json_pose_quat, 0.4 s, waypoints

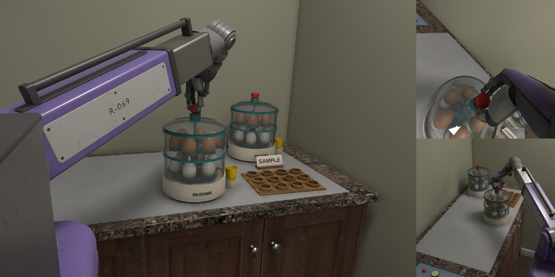R 518 -406 274, 0 0 -100, 98 18 0, 32, tips 15 22 122, 23 70 123, 6 69 123, -8 31 78, -18 32 70. Base. Camera -388 -168 440, 92 -29 -27, -29 -96 3
{"arm": {"position": [0.518, -0.406, 0.274], "rotation": [0.002, -0.641, -0.767, 0.000], "gripper": 0.032, "thumb": [0.015, 0.022, 0.122], "index": [0.023, 0.070, 0.123], "middle": [0.006, 0.069, 0.123], "ring": [-0.008, 0.031, 0.078], "little": [-0.018, 0.032, 0.070]}, "base": [0.000, 0.000, 0.000]}

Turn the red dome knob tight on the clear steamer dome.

{"arm": {"position": [0.519, -0.408, 0.274], "rotation": [0.002, -0.818, -0.575, 0.000], "gripper": 0.012, "thumb": [0.018, 0.050, 0.112], "index": [0.022, 0.059, 0.120], "middle": [0.006, 0.057, 0.118], "ring": [-0.008, 0.030, 0.074], "little": [-0.017, 0.031, 0.067]}}
